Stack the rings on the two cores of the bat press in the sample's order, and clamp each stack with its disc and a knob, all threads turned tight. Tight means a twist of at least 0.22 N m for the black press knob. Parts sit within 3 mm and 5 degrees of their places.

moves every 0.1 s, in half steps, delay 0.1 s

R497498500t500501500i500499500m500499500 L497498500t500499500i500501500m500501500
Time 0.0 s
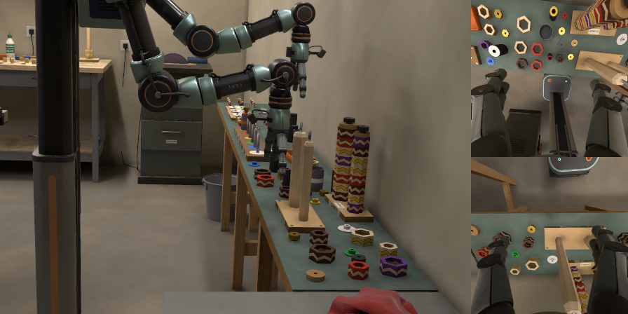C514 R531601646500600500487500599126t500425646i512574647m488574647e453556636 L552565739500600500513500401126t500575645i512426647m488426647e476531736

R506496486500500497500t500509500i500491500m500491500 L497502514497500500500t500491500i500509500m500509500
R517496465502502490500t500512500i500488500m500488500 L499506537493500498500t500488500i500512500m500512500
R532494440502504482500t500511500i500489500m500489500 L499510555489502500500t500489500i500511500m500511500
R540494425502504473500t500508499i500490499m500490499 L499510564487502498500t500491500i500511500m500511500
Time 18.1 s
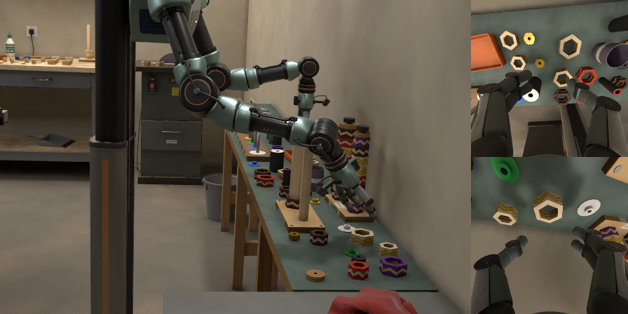C514 R587625630553582522461500592070t500456645i512544647m488543647e480558635 L566611786500600500496500400055t500537645i512465646m488465646e487564789

R497530503e500542500 L499532501e504540502
R499516501e499532499 L499518501e506530500
hold
hold
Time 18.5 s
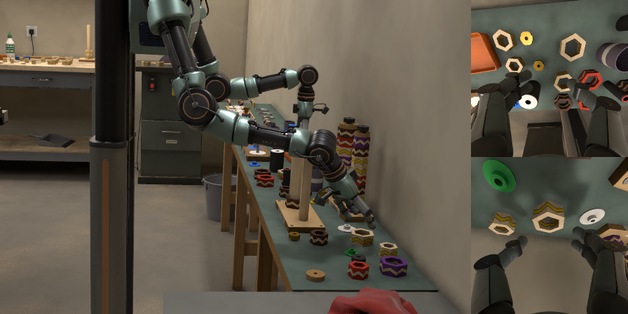C514 R587631630553582522461500592070t500456645i512544647m488543647e480566635 L566617786500600500496500400055t500537645i512465646m488465646e487572789

hold
hold
R494514500 L488508522500488506500
R493530498500498500500 L476520544498474513500
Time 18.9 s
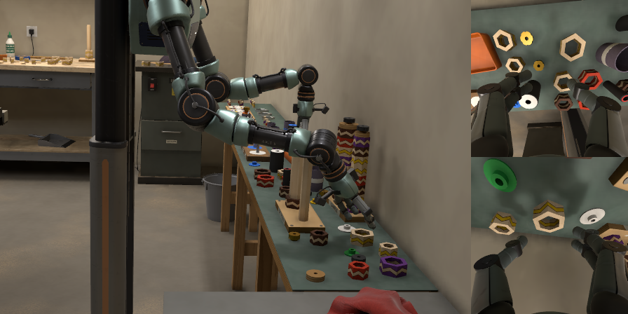C514 R586631630553582522461500592070t500456645i512544647m488543647e480567635 L566617786500600500496500400055t500537645i512465646m488465646e487572789

R497540503 L466528564495456521500
R505540506 L462530571492442527500
R508534509 L463528572489434529500
R505524506 L466528569486436529500
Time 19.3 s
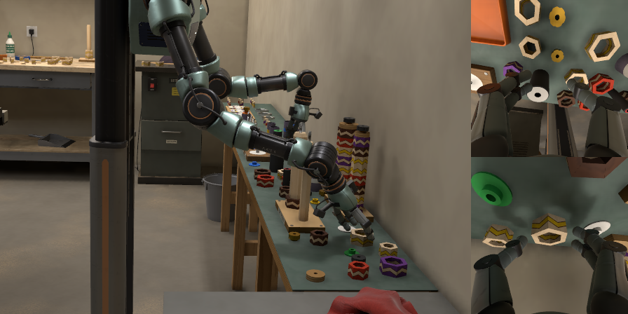C514 R587640630552582523460500592070t500456645i512544647m488543647e483566637 L559623799485599494530498405055t500537645i512465646m488465646e488571800

R501512501 L465530571483434529500
L465532571481436526500
L462538571479436525500
L464544561479444519500
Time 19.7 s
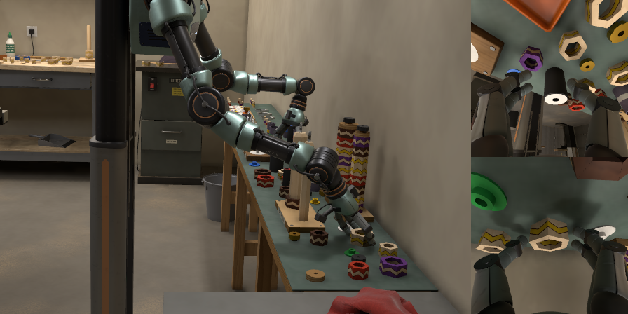C514 R588642630553582523460500592070t500456645i512544647m488543647e485566638 L552629813473592472570499429055t500537645i512465646m488465646e489565816

L472548537487460512500
L483548511493478507500
L493540493
R499500499 L495530491500498500500
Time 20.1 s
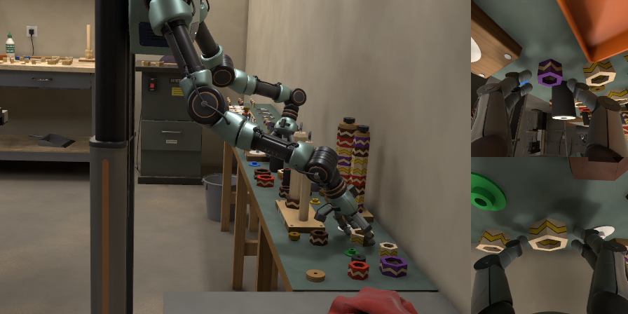C514 R587642630552582523460500592070t500456645i512544647m488543647e485566638 L547639819474586457586500449055t500537645i512465646m488465646e490562822

L495518494
hold
hold
hold
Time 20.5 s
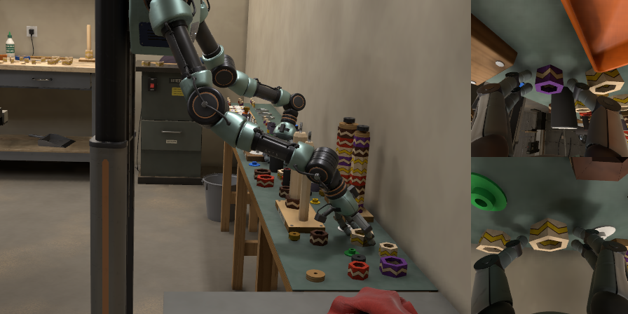C514 R588642630552582523460500592070t500456645i512544647m488543647e485566638 L547643818474586457586500449055t500537645i512465646m488465646e492562820

hold
L499498499
R499498499 L500498497
R500498497
hold
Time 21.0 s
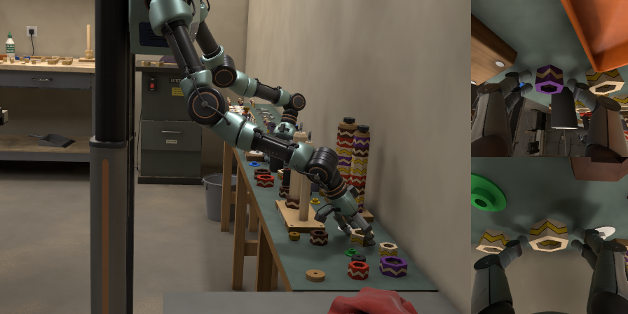C514 R588642630552582523460500592070t500456645i512544647m488543647e485566638 L547643818474586457586500449055t500537645i512464646m488465646e492562820

R499498499
Li500499500
hold
R497498500t500509500i500492500m500492500 Lt500492500i500508500m500508500
R496498501501498499500t500512500i500488500m500488500 L499498501t500488500i500512500m500512500
Rt500512500i500488500m500488500 Lt500488500m500512500
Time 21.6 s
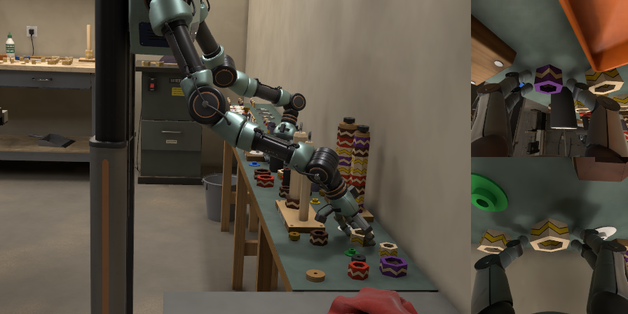C514 R588642630553582523460500592064t500459645i512541647m488541647e486565638 L547643818474586457586500449050t500534645i512466646m488467646e492562820

Rt500503500i500498500m500498500 L499498501t500497500i500502500m500502500
R497498500t500510498i500493499m500493499 Lt500490497i500507498m500508498
Rt500521494i500486496m500485496 Lt500483494i500512496m500513496
Rt500527491i500479495m500479495 Lt500482494i500514496m500514496
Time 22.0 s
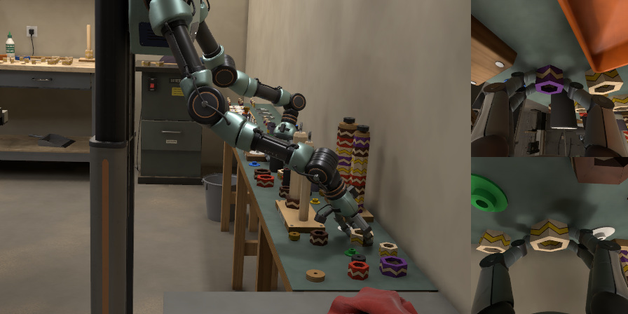C514 R587642630553582524459500591052t500465646i512535647m488535647e485565638 L547643818474587457586500449037t500527645i512473646m488473647e492562820

Rt500525492 Lt500482494i500515497m500515496
R497486500t500527492i500478495m500478495
R497466500t500526492i500479495
R496440504t500525492m500479495 Li500514496
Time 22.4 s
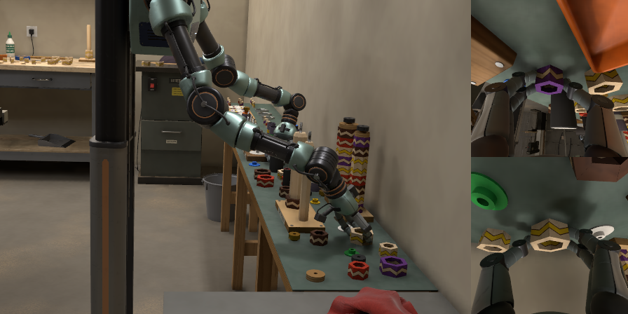C514 R587641630553582524459500591049t500467645i512534646m488534646e485566638 L547643818474587457586500449034t500526645i512474646m488474646e492562820

R493416510499498501500
R488398519t500524493i500480496 Lt500484495i500513497m500514497
R482394528500496503500m500480495
R476398536
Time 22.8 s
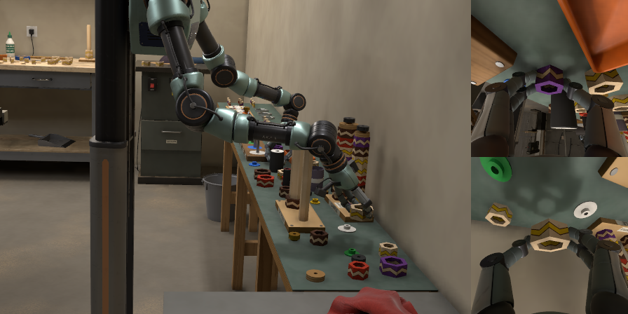C514 R586626632552582523459500591049t500467645i512534646m488534646e478567635 L547643818474587457586500449034t500526645i512474646m488474646e492562820

R474400543500496503500 Li500512496m500513496
R471404546500496503500 Lt500485495
R470404550501496501500 Li500511497
R467410553501494501500 Lm500512496
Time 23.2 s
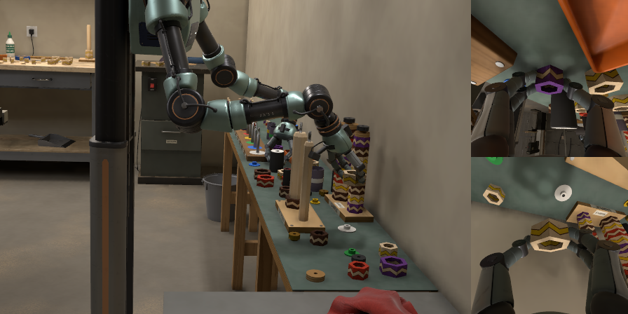C514 R581603642550583524456500590049t500467645i512534646m488534646e473567632 L547643818474586457586500449035t500526645i512474646m488475647e492562820

R462408557501494501500
R460412559501494501500
R457420562501494501500
R454426565501492499500 Lt500484495i500512496m500513496
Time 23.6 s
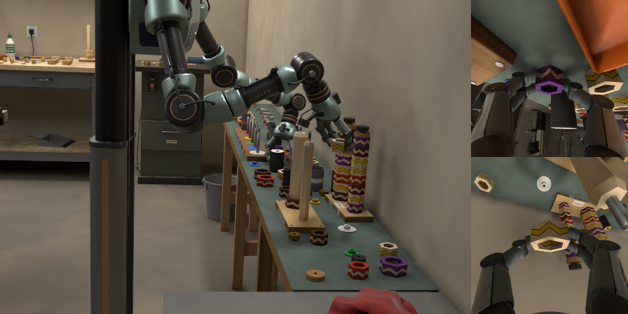C514 R573585654548584526453499588049t500467645i512534646m488534646e472568632 L547643818474586457586500449035t500526645i512474646m488474646e492562820

R448432570501490499500
R439448576501490499500
R436464581501490499500
R438480580500490497500
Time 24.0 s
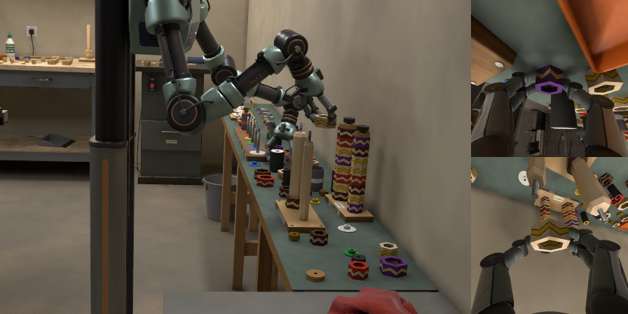C514 R564574667547583529449499586049t500467645i512534646m488534646e472571640 L547643818474587457586500449035t500526645i512474646m488475646e492562820

R443492574500492497500
R451500562500494497500
R463504545501496499500
R478502526 L499496499
